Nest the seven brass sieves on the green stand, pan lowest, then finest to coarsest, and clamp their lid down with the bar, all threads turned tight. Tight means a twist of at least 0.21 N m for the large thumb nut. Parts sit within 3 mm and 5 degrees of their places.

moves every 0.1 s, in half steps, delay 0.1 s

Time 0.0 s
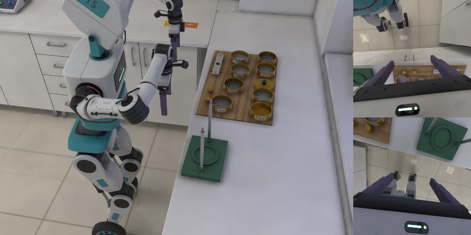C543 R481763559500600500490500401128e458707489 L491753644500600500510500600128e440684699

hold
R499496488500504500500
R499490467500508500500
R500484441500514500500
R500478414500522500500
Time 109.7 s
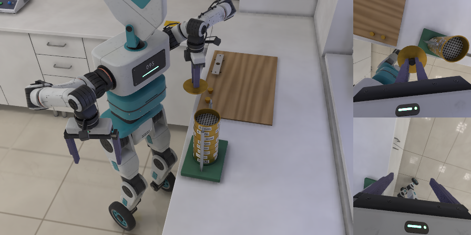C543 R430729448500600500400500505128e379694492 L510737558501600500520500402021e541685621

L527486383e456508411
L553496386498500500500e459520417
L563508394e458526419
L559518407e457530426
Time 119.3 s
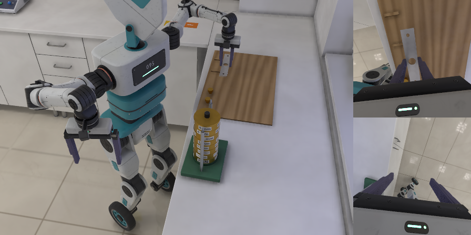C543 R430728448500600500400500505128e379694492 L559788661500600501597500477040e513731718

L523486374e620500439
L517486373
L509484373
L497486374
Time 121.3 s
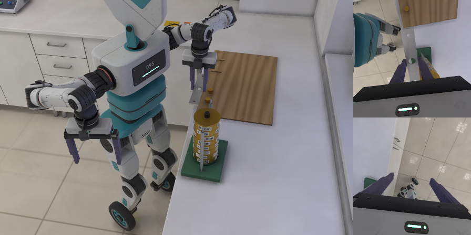C543 R430728448500600500400500505128e379694492 L517737545499600501597501476040e543691615

L529494383
L533500390
L529508416
L519516447
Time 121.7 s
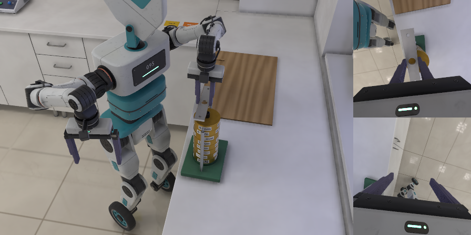C543 R430729448500600500400500505128e379694492 L522737526499600501597501476040e530694596

L512514473
hold
hold
hold
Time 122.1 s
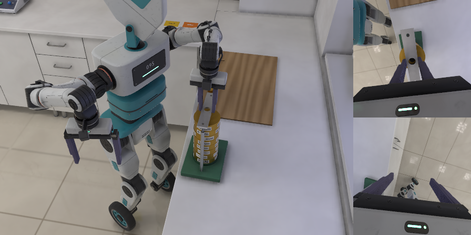C543 R430728448500600500400500505128e379694492 L523739522500600500597500476040e529695593

hold
L500504500
L500508500
L500510500
L500510500
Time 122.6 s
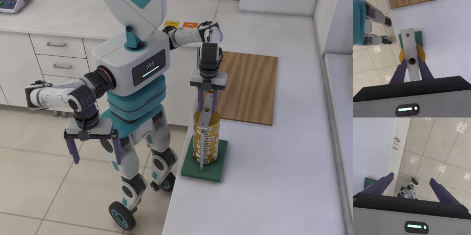C543 R430728448500600500400500505128e379694492 L523741522500600500597500476040e529696593

L500510500
L500510500
L500510500e503498503
L500510500
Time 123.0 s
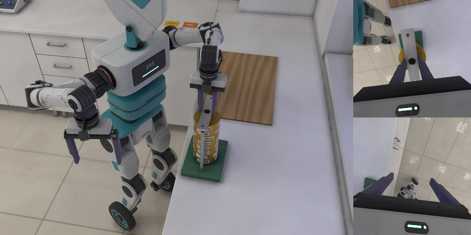C543 R430728448500600500400500505128e379694492 L523743522500600500597500476040e530697594

L500510500
L500510500
L500510500
L500510500
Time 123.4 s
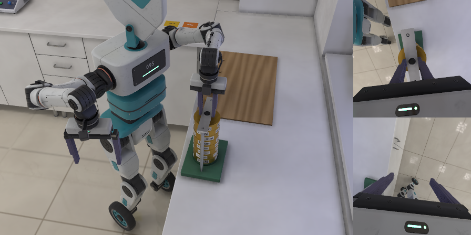C543 R430729448500600500400500505128e379694492 L523745522500600500597500476040e531697594

L500510500
L500508500
L500504500
hold
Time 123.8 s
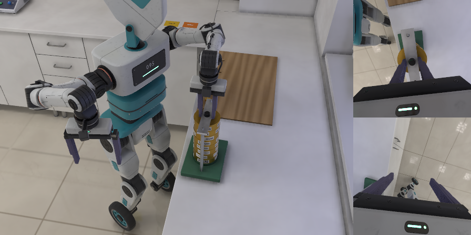C543 R430728448500600500400500505128e379694492 L523747522500600500597500476040e532698594

hold
L500500500
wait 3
L500500500500500500516
L500502500
L500504500
hold
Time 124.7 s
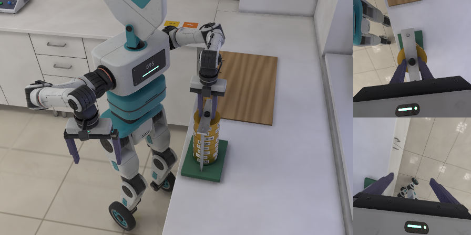C543 R430728448500600500400500505128e379694492 L523747522500600500597500476056e532698594

hold
hold
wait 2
L500478500
L501456506
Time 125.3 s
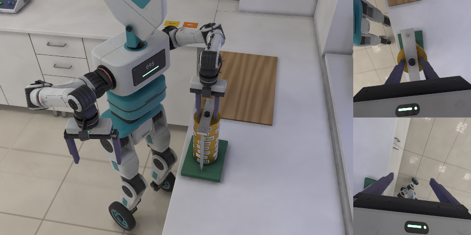C543 R430728448500600500400500505128e379694492 L523746522500600500597500476056e532698594

L505444534
L511444567
L520470598e559476589
L524506616500496500500e566478614
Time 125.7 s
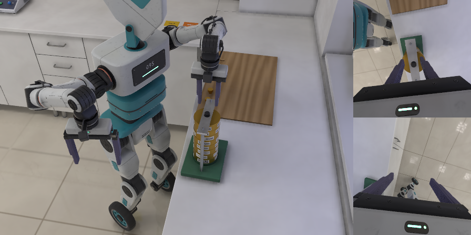C543 R430729448500600500400500505128e379694492 L526736535500600499597499476056e538692606

L522536618502478502500e561490620
L519556613502458502500e554508613
L519572604502448502500e546522607
L518580600502446502500e537528602
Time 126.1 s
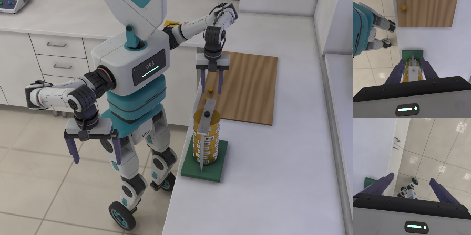C543 R430729448500600500400500505128e379694492 L530747560501600499600499503056e550693632

L518582599502446502500e530532600
L518582599502446502500e524538597
L517582597502446502500e519550596
L517582597500446502500
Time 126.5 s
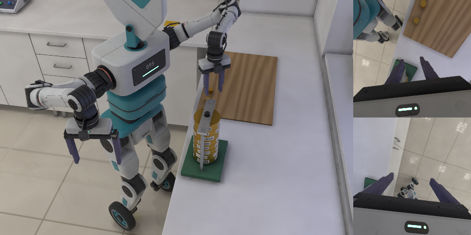C543 R430729448500600500400500505128e379694492 L534765582501600499590500543056e556702654

L517582597500446502500
L517582595502446502500
L516582591502446500500
L514580583502448500500
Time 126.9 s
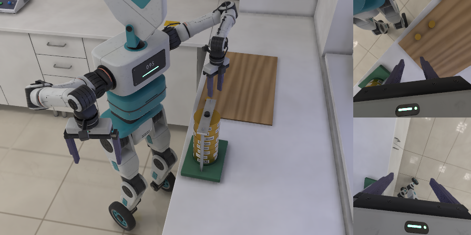C543 R430728448500600500400500505128e379694492 L538784603500600499564501576056e554716677

L510568555502468500500
L506550527502490500500
L502524508
L500506502
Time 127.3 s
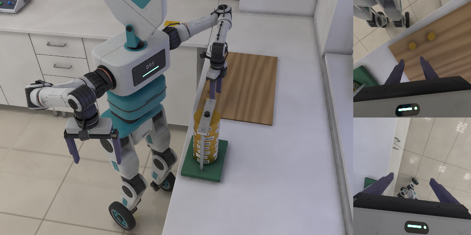C543 R430729448500600500400500505128e379694492 L540795610500600500553500585056e551723685

L500500500
hold
B500500501
B500500510
B500500527
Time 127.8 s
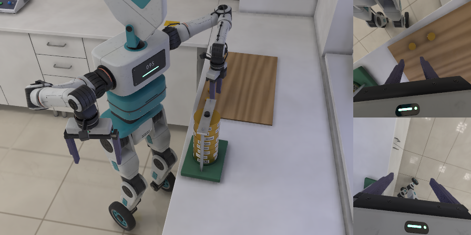C543 R432729448500600500400500504128e380694492 L540795612500600500552500585056e551723686

R502500502 L500500502 B500500544
R504500501 B500500555
L500500502 B500500559
R502500500 B500500556
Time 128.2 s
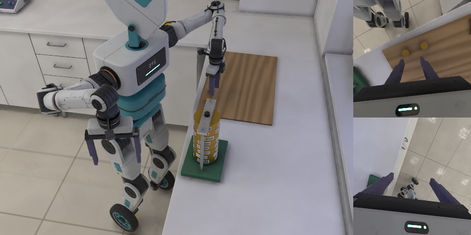C543 R454729449500600500400500490128e399694484 L538795626500600500540500592056e537723703

B500500545
R498500500 B500500529
hold
R496500498 L500500498
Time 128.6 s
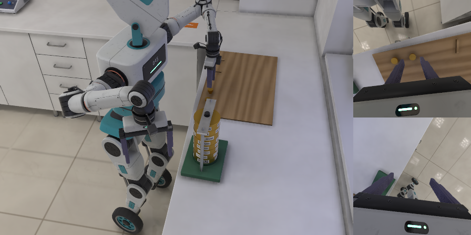C543 R473728453500600500402500478128e412694481 L535795638500600500529500596056e527723713

hold
L500500498
L500500500
hold
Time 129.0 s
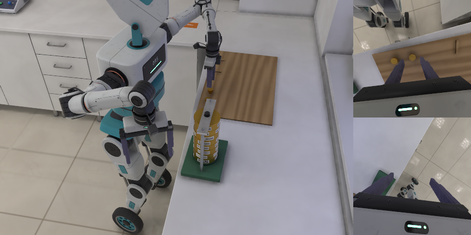C543 R472728452500600500402500479128e411694481 L536795637500600500529500596056e528723712

hold
L500502500
L500516500
L500532500
L500544500
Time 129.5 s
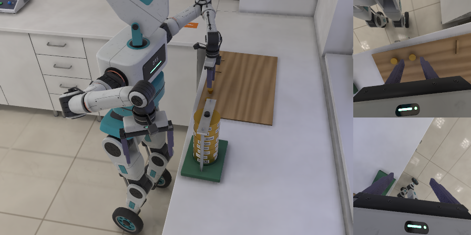C543 R472728452500600500402500479128e411694481 L535797637500600500529500596056e528724712

L502550500
L502546500
L500536502
L500520502
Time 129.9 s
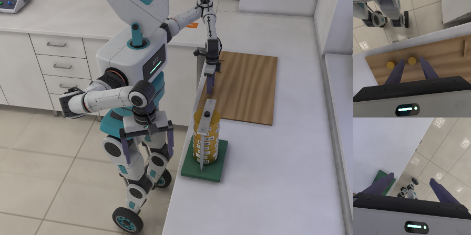C543 R472728452500600500402500479128e411694481 L536808638500600500529500596056e529726711

hold
hold
L500500498500500500460
L500500500500500500460
L500500500500500500460
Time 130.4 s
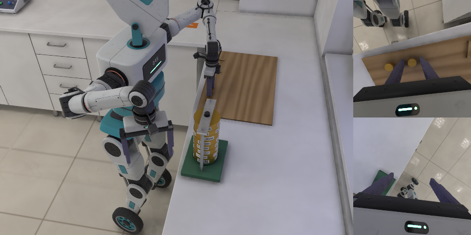C543 R472728452500600500402500479128e411694481 L536809637500600500529500596056e529727711

hold
hold
L500500500500500500475
hold
